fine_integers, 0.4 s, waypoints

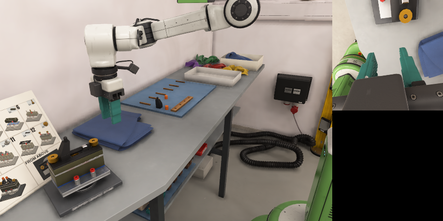R 578 428 1077, 0 0 -100, 97 -25 0, 41. Base. Camera 99 901 1397, 47 -77 -42, -86 -51 -3
57839,42799,107742,-24842,-19183,-13,4134,0,0,0

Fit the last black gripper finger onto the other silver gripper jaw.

62416,28578,105496,-24122,-20142,106,4134,1,-7,-3
